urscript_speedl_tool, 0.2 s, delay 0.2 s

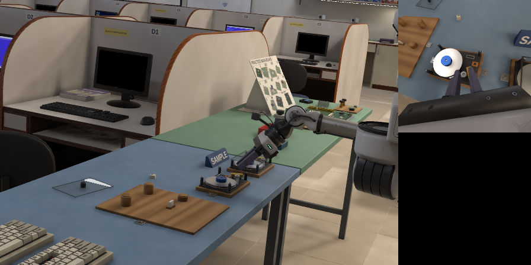R 174 508 1750, -69 73 0, -1 0 100, 19. Camera 578, 2 23 97, 100 -8 0

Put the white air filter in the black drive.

speedl(in_tool([0.086, -0.196, 0.081, -0.23, 0.04, 0.26]), a=5)
rq_move(186)
